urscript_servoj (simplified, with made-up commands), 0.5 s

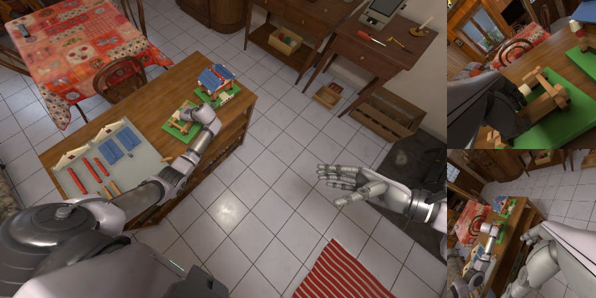R joints -35 128 120 12 36 167, 399 -174 428, -50 80 -33, 77 24 -59, 96, tips 15 -12 123, 26 105 124, 5 106 125, -16 106 122, -40 102 103. L joints 22 3 63 -42 -83 90, 532 419 75, 1 12 -99, -7 -99 -13, 23, tips 14 -27 124, 22 -66 126, 5 -65 125, -11 -41 61, -27 -38 56. Torso joints 770. Base. Head 30 69. Camera 209 28 837, 32 18 -93, 50 -87 0
right: servoj([-0.6129, 2.2360, 2.0975, 0.2013, 0.6251, 2.9166])
right: rq_move(0)
right: set_thumb([0.015, -0.012, 0.123])
right: set_index([0.026, 0.105, 0.124])
right: set_middle([0.005, 0.106, 0.125])
right: set_ring([-0.016, 0.106, 0.122])
right: set_little([-0.040, 0.102, 0.103])
left: servoj([0.3897, 0.0482, 1.1031, -0.7293, -1.4461, 1.5625])
left: rq_move(193)
left: set_thumb([0.014, -0.027, 0.124])
left: set_index([0.022, -0.066, 0.126])
left: set_middle([0.005, -0.065, 0.125])
left: set_ring([-0.011, -0.041, 0.061])
left: set_little([-0.027, -0.038, 0.056])
set_torso([0.770])
set_base([0.000, 0.000, 0.0000])
set_head([0.5212, 1.1990])

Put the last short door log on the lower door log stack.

left: servoj([0.2559, 0.0709, 1.4288, -0.6813, -1.5658, 1.3835])
left: rq_move(192)
left: set_thumb([0.015, -0.027, 0.124])
left: set_middle([0.005, -0.066, 0.125])
left: set_ring([-0.012, -0.040, 0.065])
left: set_little([-0.027, -0.037, 0.059])
set_base([0.000, 0.000, 0.0001])
